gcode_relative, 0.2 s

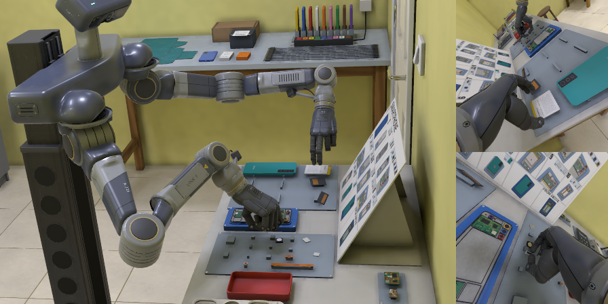R 475 -138 24, 2 0 -100, 99 -13 2, 0, tips 17 36 106, 19 55 108, 7 44 68, -10 41 61, -21 40 55. L 591 258 58, 0 -2 -100, 5 100 -2, 65, tips 15 -7 124, 24 -87 126, 6 -87 125, -10 -41 66, -22 -39 60. Base. Camera 700 -1602 895, -19 90 -40, 98 17 -8

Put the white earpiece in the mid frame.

T1 G91 G1 X14.0 Y25.9 Z4.3 A0.1 B-0.3 C1.2 S0.2
T2 G91 G1 X0.0 Y0.0 Z0.0 A0.0 B0.0 C0.0 S66.0
